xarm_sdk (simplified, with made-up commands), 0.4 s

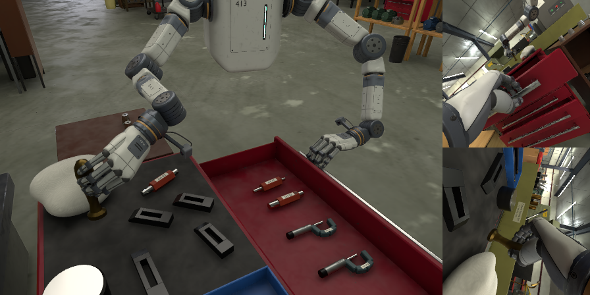R 575 -455 224, -4 -86 -51, 100 -8 5, 19, tips 17 30 124, 20 62 125, 4 65 126, -13 64 121, -28 60 108. L 370 148 44, 19 -65 -74, -19 71 -67, 9, tips 17 -41 123, 26 -64 125, 6 -65 125, -12 -66 121, -27 -60 109. Camera 1109 -291 626, -83 15 -54, 19 98 -2
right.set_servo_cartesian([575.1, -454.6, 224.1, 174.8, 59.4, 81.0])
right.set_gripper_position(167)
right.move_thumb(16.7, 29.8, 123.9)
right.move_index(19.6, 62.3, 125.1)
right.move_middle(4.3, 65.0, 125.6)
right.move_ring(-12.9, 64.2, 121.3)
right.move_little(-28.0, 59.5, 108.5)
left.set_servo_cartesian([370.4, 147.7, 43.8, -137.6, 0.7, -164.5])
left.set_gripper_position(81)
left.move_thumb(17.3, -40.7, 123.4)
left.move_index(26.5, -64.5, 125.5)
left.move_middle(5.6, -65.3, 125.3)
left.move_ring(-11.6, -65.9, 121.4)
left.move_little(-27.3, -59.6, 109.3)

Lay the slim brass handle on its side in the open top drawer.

right.set_servo_cartesian([558.7, -405.7, 226.5, 168.2, 42.5, 71.2])
right.set_gripper_position(21)
right.move_thumb(13.9, 69.8, 103.9)
right.move_index(20.1, 43.3, 118.0)
right.move_middle(4.9, 52.1, 120.1)
right.move_ring(-11.6, 57.0, 118.9)
right.move_little(-26.0, 58.4, 108.3)
left.set_servo_cartesian([368.6, 149.3, 42.8, -137.6, 0.6, -164.6])
left.set_gripper_position(0)
left.move_thumb(20.7, -76.8, 101.5)
left.move_index(19.5, -36.5, 112.5)
left.move_middle(5.1, -49.1, 117.9)
left.move_ring(-11.6, -59.9, 119.2)
left.move_little(-27.3, -60.6, 109.3)
